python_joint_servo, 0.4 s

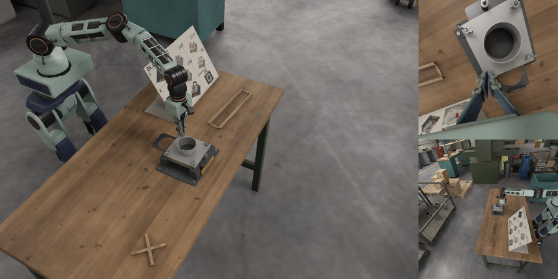R joints -26 76 -66 56 -115 -78 -16, 690 13 98, 0 0 -100, -16 -99 -1, 2. Torso joints 436. Base. Camera 1296 -865 1140, -33 61 -72, 89 47 -1
arm.servo_j([-0.455, 1.329, -1.146, 0.981, -2.010, -1.367, -0.272])
arm.gripper.move(0.002)
torso.move(0.436)
base.move(0.000, 0.000, 0.000)

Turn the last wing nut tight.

arm.servo_j([-0.436, 1.298, -1.068, 0.974, -2.086, -1.338, -0.968])
arm.gripper.move(0.043)
